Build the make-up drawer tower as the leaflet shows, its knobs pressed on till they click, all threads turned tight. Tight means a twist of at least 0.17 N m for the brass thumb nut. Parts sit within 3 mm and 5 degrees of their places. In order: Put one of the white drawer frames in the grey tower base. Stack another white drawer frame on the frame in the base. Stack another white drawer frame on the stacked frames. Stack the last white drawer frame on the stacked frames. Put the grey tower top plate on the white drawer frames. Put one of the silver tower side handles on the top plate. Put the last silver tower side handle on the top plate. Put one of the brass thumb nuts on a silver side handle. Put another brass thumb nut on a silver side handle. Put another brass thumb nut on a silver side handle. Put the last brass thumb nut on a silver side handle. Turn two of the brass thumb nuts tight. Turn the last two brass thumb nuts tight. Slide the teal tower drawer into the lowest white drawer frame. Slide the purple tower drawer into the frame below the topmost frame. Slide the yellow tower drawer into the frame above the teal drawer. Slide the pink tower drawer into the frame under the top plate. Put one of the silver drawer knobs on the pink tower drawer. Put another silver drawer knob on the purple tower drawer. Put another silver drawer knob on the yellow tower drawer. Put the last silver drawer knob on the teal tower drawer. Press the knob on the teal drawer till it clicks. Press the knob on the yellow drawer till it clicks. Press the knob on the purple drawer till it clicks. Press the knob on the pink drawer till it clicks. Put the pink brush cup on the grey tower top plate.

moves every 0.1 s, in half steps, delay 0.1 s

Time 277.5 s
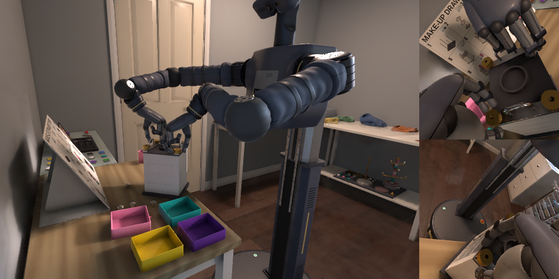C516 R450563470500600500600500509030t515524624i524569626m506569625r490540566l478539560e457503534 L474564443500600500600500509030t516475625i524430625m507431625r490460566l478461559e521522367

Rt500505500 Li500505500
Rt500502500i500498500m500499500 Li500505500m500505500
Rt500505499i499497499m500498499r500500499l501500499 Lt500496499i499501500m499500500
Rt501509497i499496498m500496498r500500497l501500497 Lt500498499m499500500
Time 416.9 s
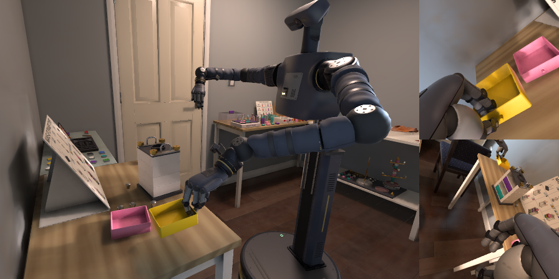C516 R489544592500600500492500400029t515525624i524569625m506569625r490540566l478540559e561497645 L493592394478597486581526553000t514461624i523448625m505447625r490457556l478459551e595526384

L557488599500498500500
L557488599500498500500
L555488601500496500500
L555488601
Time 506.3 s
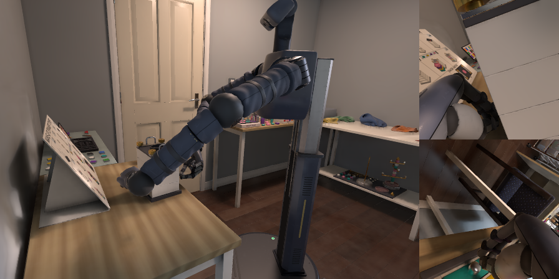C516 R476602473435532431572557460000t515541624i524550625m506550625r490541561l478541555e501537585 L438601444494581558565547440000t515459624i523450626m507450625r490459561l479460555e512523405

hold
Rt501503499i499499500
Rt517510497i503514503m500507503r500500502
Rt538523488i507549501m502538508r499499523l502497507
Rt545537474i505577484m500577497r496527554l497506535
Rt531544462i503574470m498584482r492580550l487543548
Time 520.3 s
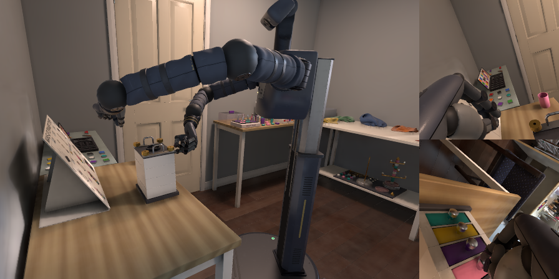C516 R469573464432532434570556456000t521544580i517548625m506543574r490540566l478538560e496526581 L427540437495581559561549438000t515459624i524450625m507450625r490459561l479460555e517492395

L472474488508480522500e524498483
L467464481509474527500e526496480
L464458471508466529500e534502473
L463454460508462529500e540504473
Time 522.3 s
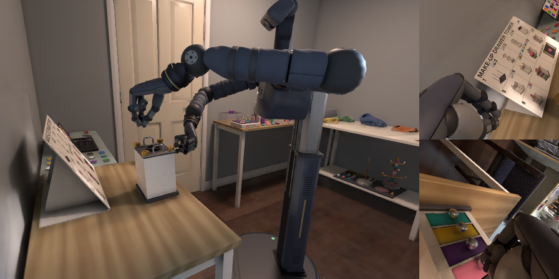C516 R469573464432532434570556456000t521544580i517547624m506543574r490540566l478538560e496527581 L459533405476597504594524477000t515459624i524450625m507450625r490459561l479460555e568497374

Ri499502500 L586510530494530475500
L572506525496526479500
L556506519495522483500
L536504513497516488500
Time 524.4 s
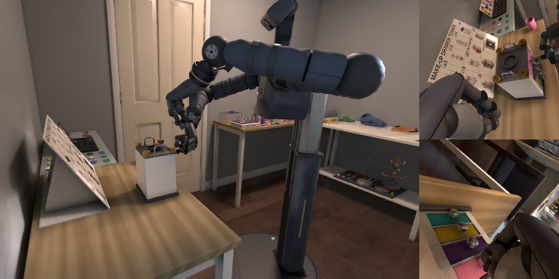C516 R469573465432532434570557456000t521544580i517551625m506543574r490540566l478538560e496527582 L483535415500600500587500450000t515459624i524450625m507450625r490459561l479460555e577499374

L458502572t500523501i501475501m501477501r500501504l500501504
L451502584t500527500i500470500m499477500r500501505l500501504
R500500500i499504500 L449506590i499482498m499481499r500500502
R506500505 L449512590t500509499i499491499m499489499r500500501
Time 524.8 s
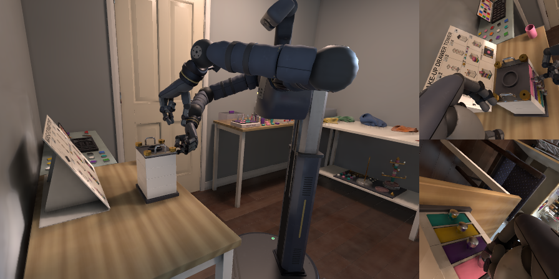C516 R469573466432533434570557456000t521544580i516552626m506543574r490540566l478538560e496527582 L474536431500600500587500450042t515482625i524423626m507427626r490460565l478461559e563496374

R515500510i499503500 L450520591500498500500
R524500514i499502500 L452526589
R528496532500504497500i500498499 L453532588
R527492555499512492500i500497499 L454538586e412494540
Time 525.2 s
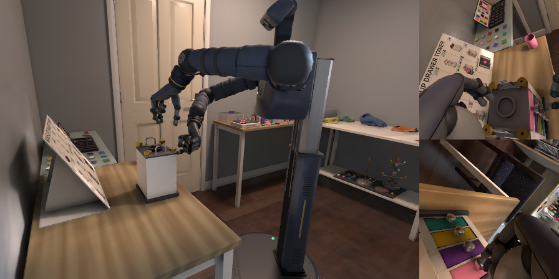C516 R473573468432532434570557456000t521544580i517550625m506543574r490540566l478538560e497528585 L464540450501600500587499451054t515488624i524418626m506419625r490460566l478461559e543493379

R518488576497518485500 L454542586
R506482592497524478500i500502501 L454544586
R498478598497526475500i500502501 L454546586502498501500
R497480597497528475500i500501500 L454548583
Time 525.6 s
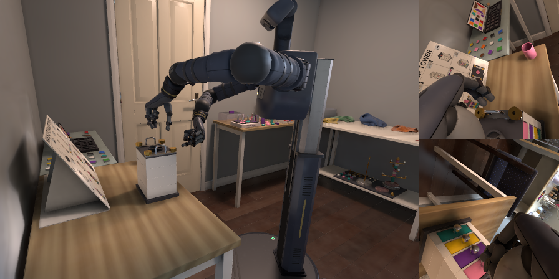C516 R476570485428540444569547445000t521544580i517547624m506543574r490540566l478538560e502530599 L454550468501600500587499451054t515488624i524418626m506419625r490460566l478461559e524494389

R497480597497528475500 L455546582
R495478596497528475500 L454546583
R494478597497528475500 L454544583499498502500e437518575
R495478599497528475500 L455546585
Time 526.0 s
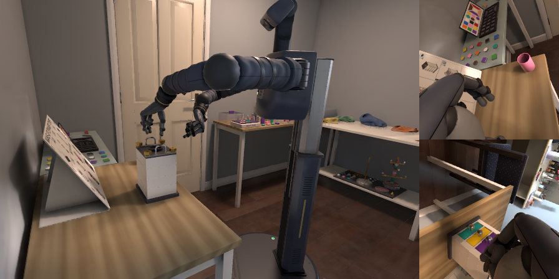C516 R475566506426553458564533430000t521544580i518546624m506543574r490540566l478538560e511526617 L444560486501600500588500452054t515488624i524418626m506419625r490460566l478461559e508499404

R495480599498528473500 L454546583
R494478597498528473500 L454546583
R494478597497528475500e559456560 L454546583502498501500
R497478597497528475500 L454546583
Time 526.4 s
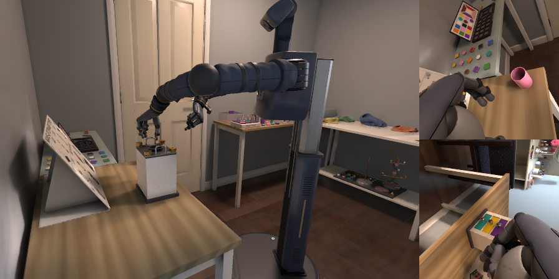C516 R474563528431566472553520417000t521544580i518546624m506543574r490540566l478538560e522519631 L434570504501600500588499452054t515488624i524418626m506419625r490460566l478461559e497504422

R502480597497528475500 L454546583
R508480596497528475500 L454548583
R513478595497528475500 L457544576
R520480593498528473500 L462536567e495524596
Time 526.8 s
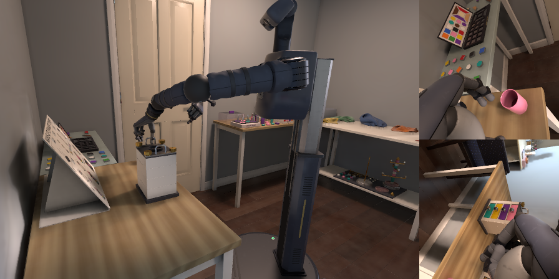C516 R476559549439578483537509408000t521544580i518546624m506543574r490540566l478538560e536511642 L425580522501600500588499453054t515488624i524418626m506419625r490460566l478461559e491511443

R529480592498528473500 L471526549e500516577
R534480589497528475500 L481516531
R537478588497528475500 L492510514
R538480590498528473500 L496504505
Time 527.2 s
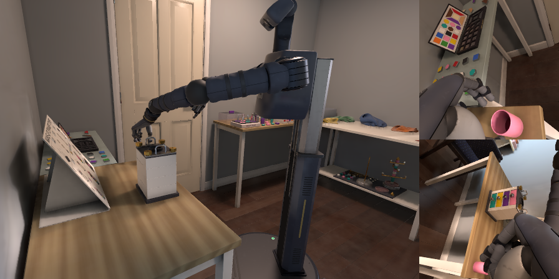C516 R482555569453588493518502402000t521544580i518546624m506543574r490540566l478538560e553503649 L420585532501600500588499453054t515488624i524418626m506419625r490460566l478461559e491516460

R534480592498528473500
R534482592496528473500 L498498499500498500500
R536482593496528473500
R536480593498528473500
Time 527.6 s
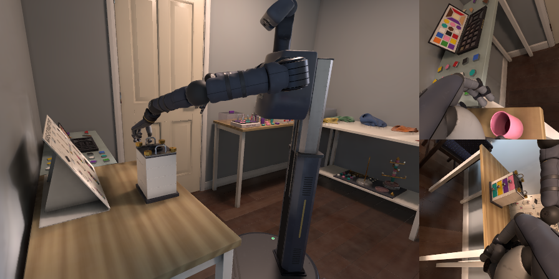C516 R491551589470595498497497400000t521544580i518546624m506543574r490540566l478538560e570497652 L419585532501600500589500454054t515488624i524418626m506419625r490460566l478461559e491516462

R536480593498528473500
R536482590498528473500e549490496 L501500498
R534484586499526476500e541494494
R528484577499522479500e532490495
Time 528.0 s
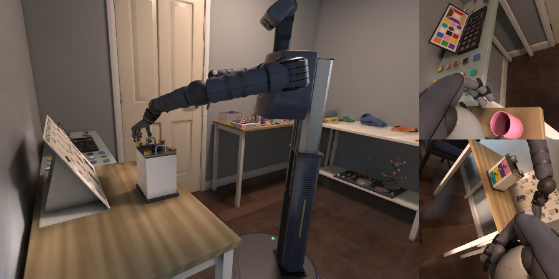C516 R500547609488599500477498403000t521544580i518546624m506543574r490540566l478538560e582492651 L419585532500600500589500454054t515488624i524418626m506419625r490460566l478461559e491516462

R522488559498518483500
R516492538499512489500
R508496519501506493500
hold
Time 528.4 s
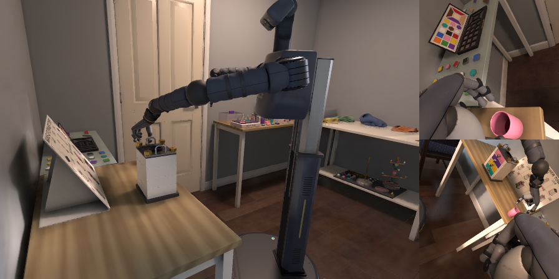C516 R504545620499600500465499406000t521544580i518546624m506543574r490540566l478538560e588490650 L419585532500600500589500454054t515488624i524418626m506419625r490460566l478461559e491516461

hold
hold
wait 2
L502498501
hold
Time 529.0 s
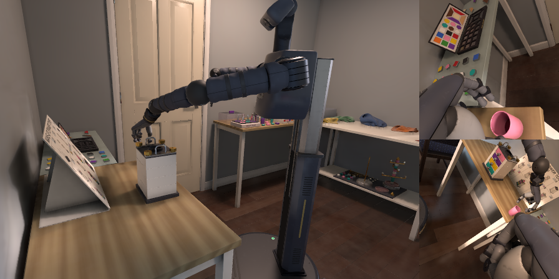C516 R505545620500600500465500406000t521544580i518546624m506543574r490540566l478538560e588490650 L419585532500600500589500454054t515488624i524418626m506419625r490460566l478461559e491516461

hold
L500502500
L500512497
L498526496
L495540493
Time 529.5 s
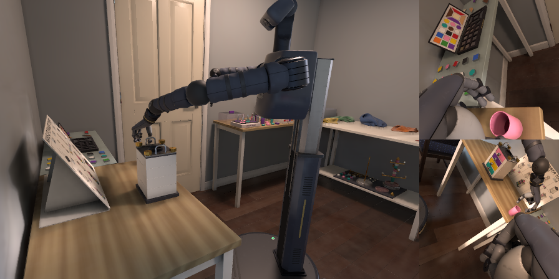C516 R505545620500600500465500406000t521544580i518546624m506543574r490540566l478538560e588490650 L420586532500600500589500454054t515488624i524418626m506419625r490460566l478461559e492517462

L495546493
L495542493
L498532496
L498520499
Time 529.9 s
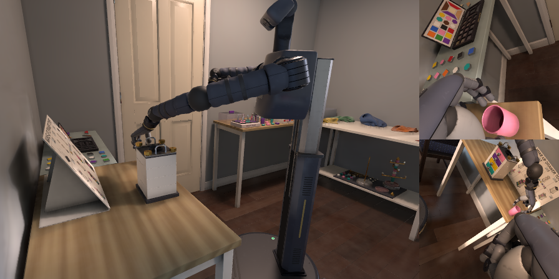C516 R504545620500600500465500406000t521544580i518546624m506543574r490540566l478538560e588490650 L418595531501600500589499454054t515488624i524418626m506419625r490460566l478461559e493522465

L498512499e506516505
L498504499
hold
hold
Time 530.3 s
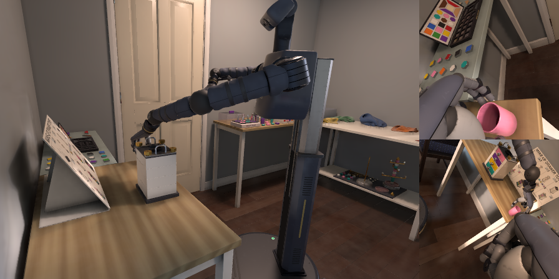C516 R505545620500600500465500406000t521544580i518546624m506543574r490540566l478538560e588491650 L418598531501600500589500454054t515488624i524418626m506419625r490460566l478461559e494525466

Lt500495500i500504500m500504500
Lt500494500i500505500m500505500
Li500505500
Lt500496500i500505500m500505500
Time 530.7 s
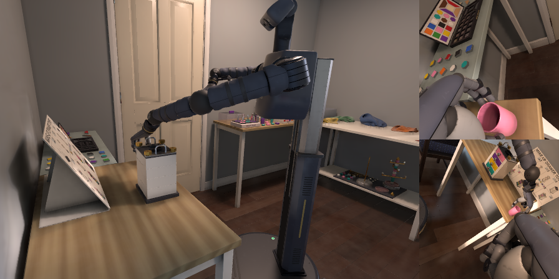C516 R505544620500600500465500406000t521544580i518546624m506543574r490540566l478538560e588490650 L418598531500600500589500454046t515483624i524422626m506423625r490460566l478461559e494525466

Lt500496500i500505500m500505500
Li500506500
Lt500501500i500506500m500499500
Lt500498500i500501500m500501500
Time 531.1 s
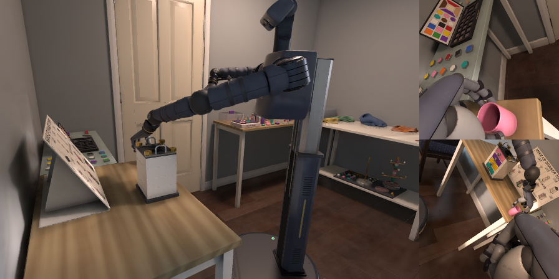C516 R505545620500600500465500406000t521544580i518546624m506543574r490540566l478538560e588490650 L418598531500600500589500454039t515481624i524427626m506427625r490460566l478461559e494525466

Lt501492499i499502499m500503499r500500499l501500499
Lt501488498i499503499m500505499r500500497l501500497
Lt501492499m500503499
Lt501492499i500505499m500504499r500500497
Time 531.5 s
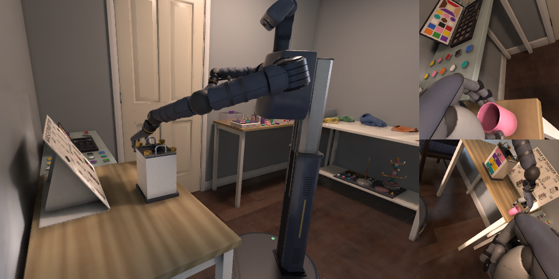C516 R505545620500600500465500406000t521544580i518546624m506543574r490540566l478538560e588490650 L418598531500600500589500454038t515480624i524427626m506427625r490460564l479461558e494525466

Lm500505499r500500497l500500498
Ll500500498
Lt500491498r500500497l501499498
L500498500r500500497l501499498
L500484500t500490498i499505499l500499498
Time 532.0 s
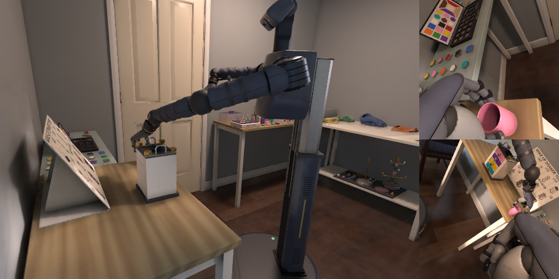C516 R505545620500600500465500406000t521544580i518546624m506543574r490540566l478538560e588490650 L418598531500600500589500454038t515480624i524428625m506427625r491460560l479460555e494525466

L502466497t501490499r499499498l500500498
L514446483500494500500l500500498
L527434466500486500500l500499498
L541432448500478500500t501489498i499506499m500505499r500499499
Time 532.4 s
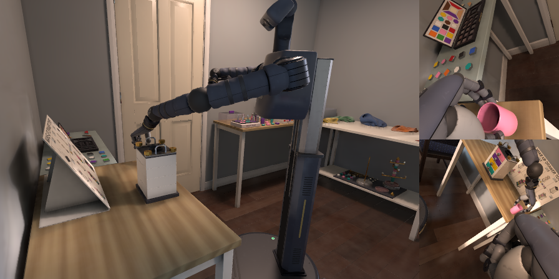C516 R504545620500600500465500406000t521544580i518546624m506543574r490540566l478538560e588491650 L419591530500600500589500455038t515480624i524428625m506427625r490460558l479460552e493521461

L552434439500472500500t501488498r500499499
L557434435500470500500r500499499
L557434435500470500500r500498499e508458419
L557434435500470497500
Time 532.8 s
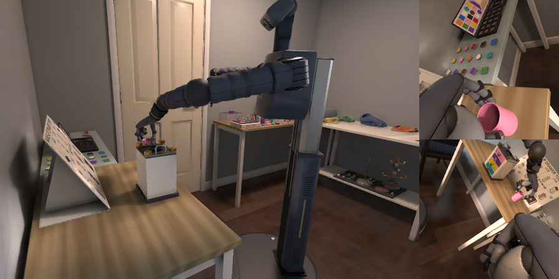C516 R504544620500600500465500406000t521544580i518546624m506543574r490540566l478538560e588491650 L429577518499600500596501472037t515480624i524428625m507427625r490459557l478459551e492514441

L555434434500470497500
L555434434500470497500
L555434434498470499500
L557434435498470499500
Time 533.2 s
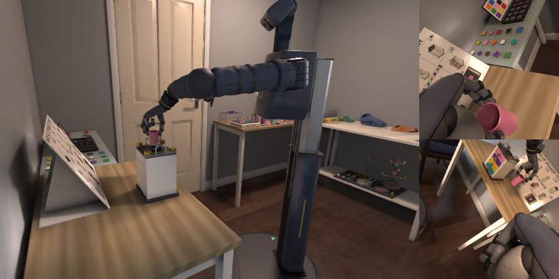C516 R504545620500600500465500406000t521544580i518546624m506543574r490540566l478538560e588491650 L441563504499600501600501494037t515480624i524428625m507427625r490457556l478459551e495506426

L555434434500470497500e523464449
L551440433500470497500e524462450
L546446429500472497500
L536458426498472499500
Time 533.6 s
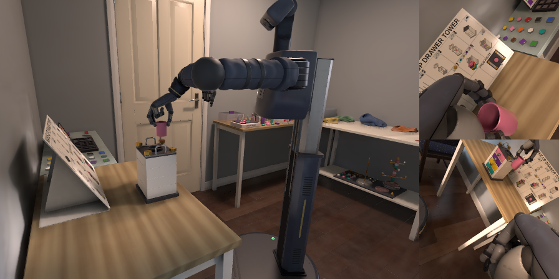C516 R505544620500600500465500406000t521544580i518546624m506543574r490540566l478538560e588490650 L452550490499600501599501516037t515480624i524428625m507427625r490457556l478459551e500499415

L522470421498470499500
L506488413500470497500
L492502407500470497500e539498452
L485514403498472499500e539502454
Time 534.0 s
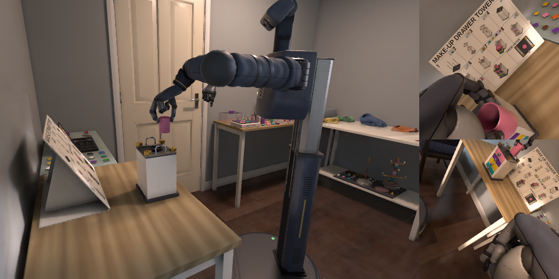C516 R505545620500600500465500406000t521544580i518546624m506543574r490540566l478538560e588491650 L457543473499600501593500536037t515480624i524428625m507427625r490457556l478459551e507497405

L480522410498474499500e534506463
L485528439498482499500e522508476
L492528471
L496518492500498500500
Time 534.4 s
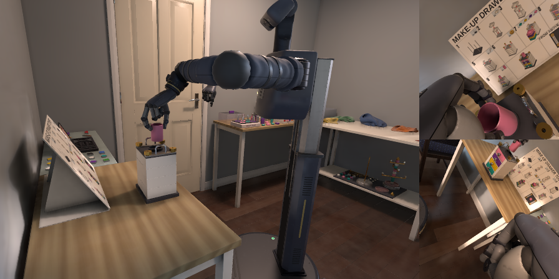C516 R505544620500600500465500406000t521544580i518546624m506543574r490540566l478538560e588491650 L454547455501600500585499553037t515480624i524428625m507427625r490457556l478459551e514497397

hold
hold
L503500500
hold
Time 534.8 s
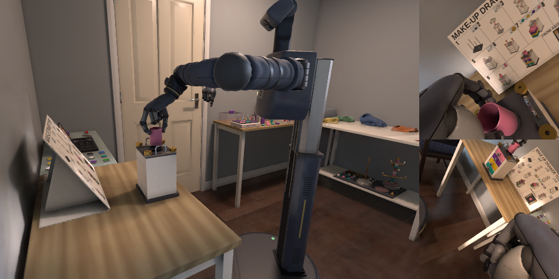C516 R505544620500600500465500406000t521544580i518546624m506543574r490540566l478538560e588491650 L453550454501600500585499553037t515480624i524428625m507427625r490457556l478459551e514498397

L500502500
L498502499
L498504499500502500500
L498506496498504499500
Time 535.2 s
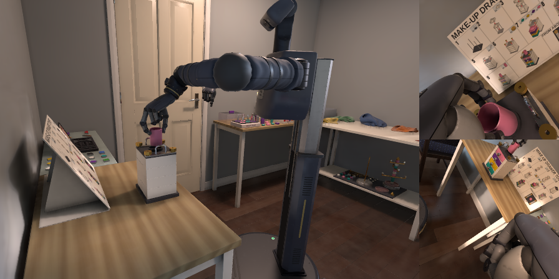C516 R504545620500600500465500406000t521544580i518546624m506543574r490540566l478538560e588491650 L453550454501600500585499553037t515480624i524428625m507427625r490457556l478459551e514499397

L499510494498504499500
L499512494500504500500
L500516497
L500516500
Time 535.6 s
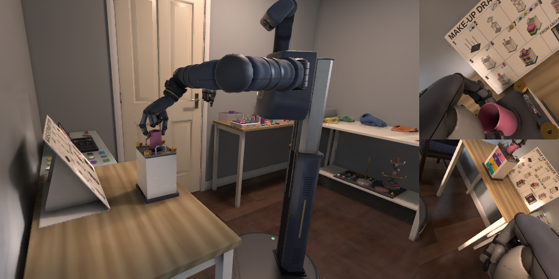C516 R505544620500600500465500406000t521544580i518546624m506543574r490540566l478538560e588491650 L453552453501600500586499551037t515480624i524428625m507427625r490457556l478459551e515499396

L500514500
L499510502
hold
hold
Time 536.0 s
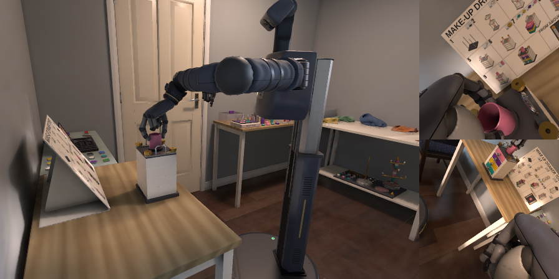C516 R505545620500600500465500406000t521544580i518546624m506543574r490540566l478538560e588491650 L453555453501600500586499551037t515480624i524428625m507427625r490457556l478459551e515501396

hold
Lt500494499i500503500m500503499
Lt499500500i500501500m500501500
Lt500502500i500499500m500498500
Lt500503500i500497500m500497500
Lt500503500i500496500m500496500
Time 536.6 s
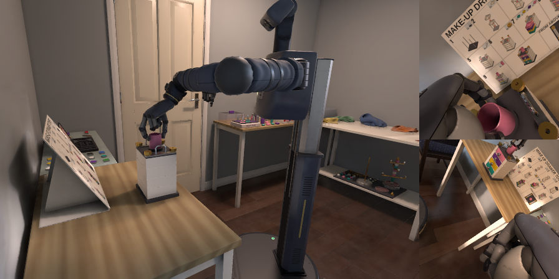C516 R505545620500600500465500406000t521544580i518546624m506543574r490540566l478538560e588491650 L453555453501600500586499551041t515482624i524427626m507426625r490457556l478459551e515501396

Lt500505500i500494500m500494500r500501502l500501501
Lr500503503l500502505
Lr500502506l500501504
Lr500501504l500501503
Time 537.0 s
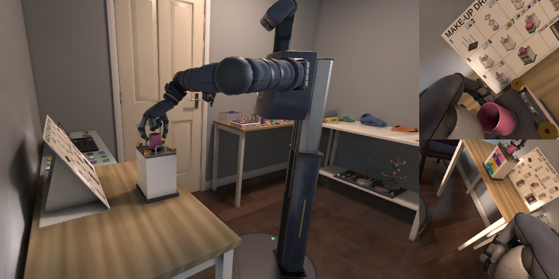C516 R505544620500600500465500406000t521544580i518546624m506543574r490540566l478538560e588491650 L453555453501600500586499551051t514487624i524421626m507420625r490459558l478460554e515501396

Li500499500l500500502
L502486497500502500500t501504500i500495500m500496500r500500502
L505464494500504500500l501500502
L512456479500512500500r500500502
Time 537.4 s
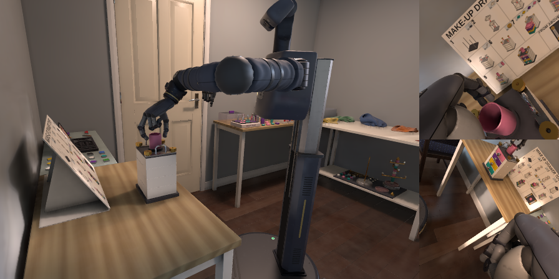C516 R504545620500600500465500406000t521544580i518546624m506543574r490540566l478538560e588491650 L453553453501600500587499550056t515489624i524418626m507418625r490460562l478460556e516500396

L525472456500524500500t500501500i500499500r500500502l501500502
L534488438500532500500r500500502l500500502
L538496430500536500500r500500502
L537496432500536500500
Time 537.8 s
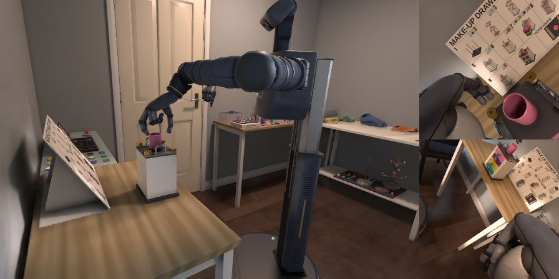C516 R505545620500600500465500406000t521544580i518546624m506543574r490540566l478538560e588491650 L458548443501600499594499533060t515491624i524416626m507416625r490460565l479461559e527498387

L535496433500536500500
L536496436500536500500
L537494435500536500500
L537494432500536500500
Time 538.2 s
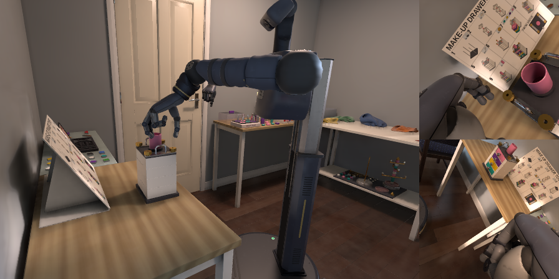C516 R504545620500600500465500406000t521544580i518546624m506543574r490540566l478538560e588491650 L466547429500600499600500507060t515491624i524416626m507416625r490460566l478461559e548498377

L537496432503536500500
L537496435503538500500
L537496438500538500500
L543496443500536500500
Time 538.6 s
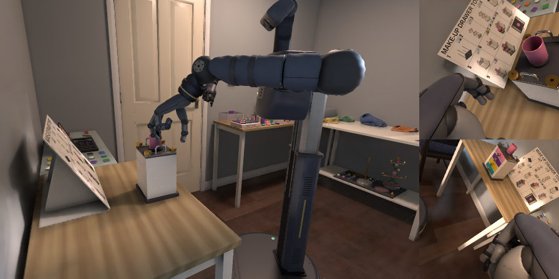C516 R505544620500600500465500406000t521544580i518546624m506543574r490540566l478538560e588491650 L474546415500600500598500480060t515491624i524416626m507416625r490460566l478461559e567497374

L553496453500536500500
L566496466500538500500
Re502500501 L577496477500538500500e569506509
L584496488500536500500
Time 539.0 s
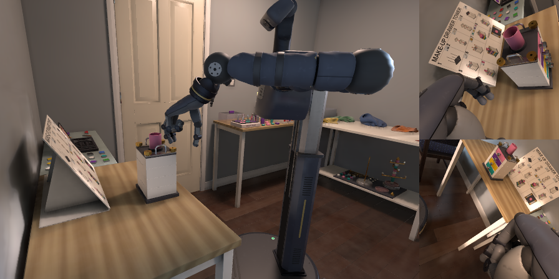C516 R504544620500600500465500406000t521544580i518546624m506543574r490540566l478538560e588491650 L486545406500600500589500455060t515491624i524416626m507416625r490460566l478461559e581497374

L584496498500532500500
L570498502498526499500
L546498503498518499500
L524498502501510498500
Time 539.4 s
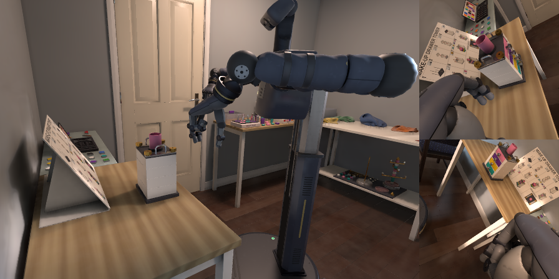C516 R505544620500600500465500406000t521544580i518546624m506543574r490540566l478538560e588491650 L502544405500600500578500438060t515491624i524416626m507416625r490460566l478461559e596498378

L508500499501504498500
L501500498
hold
hold
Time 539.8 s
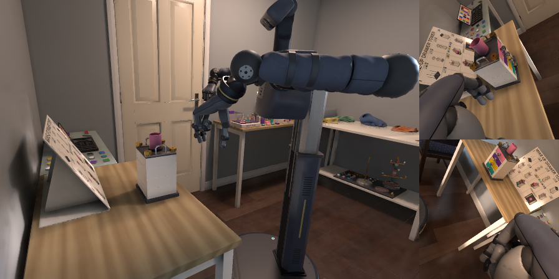C516 R504544620500600500465500406000t521544580i518546624m506543574r490540566l478538560e588491650 L504544405500600500576500435060t515491624i524416626m507416625r490460566l478461559e598498378

Rt500501502i499505502m500500501
Rt499499517i499514504m500501512
Rt497481538i501539505m499513534
Rt494458541i504549501m499544547l501501500
Rt496448525i504541497m501558537
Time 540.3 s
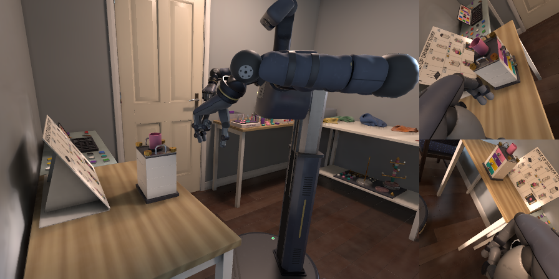C516 R505544620500600500465500406000t520542598i517561628m506544588r490540566l478538560e588491650 L504544405500600500576500435060t515491624i524416626m507416625r490460566l478461559e598498378

Rt498460507i505521497m502550517
Rt500481499i504513497m501522502
Rt500493498m500509499
Ri501505498
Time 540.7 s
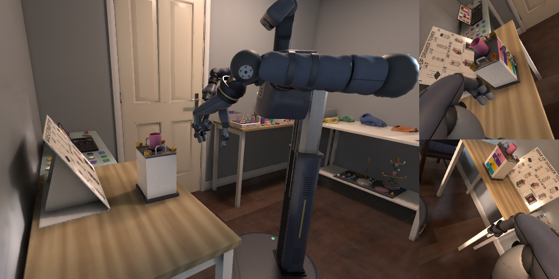C516 R505544620500600500465500406096t516490624i522601626m506603626r490540566l478539560e588491650 L504544405500600500576500435060t515491624i524416626m507416625r490460566l478461559e598498378

hold
hold
hold
hold
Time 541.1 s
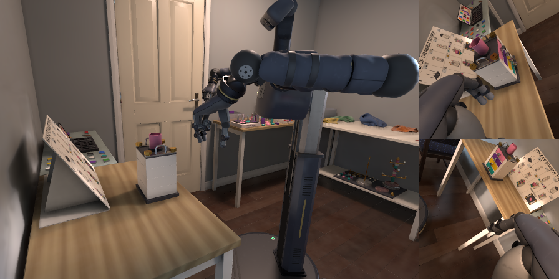C516 R505544620500600500465500406096t516488623i523602626m506606625r490540566l478539560e588491650 L504544405500600500576500435060t515491624i524416626m507416625r490460566l478461559e598498378

hold
hold
hold
hold
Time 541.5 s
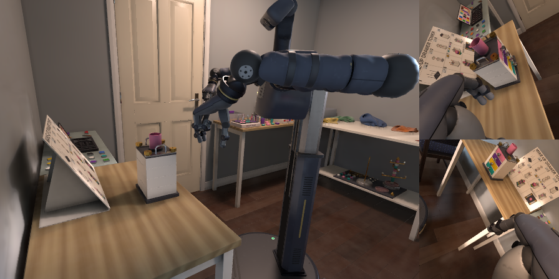C516 R505544620500600500465500406096t516488623i523602626m506606625r490540566l478539560e588491650 L504544405500600500576500435060t515491624i524416626m507416625r490460566l478461559e598498378

hold
hold
hold
hold
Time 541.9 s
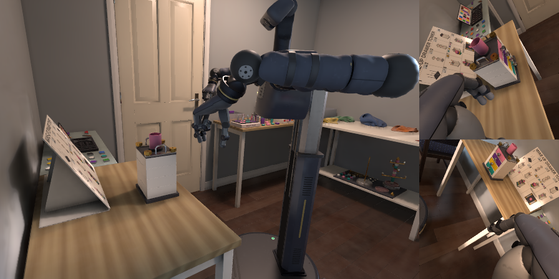C516 R505544620500600500465500406096t516488623i523602626m506606625r490540566l478539560e588491650 L504544405500600500576500435060t515491624i524416626m507416625r490460566l478461559e598498378

done
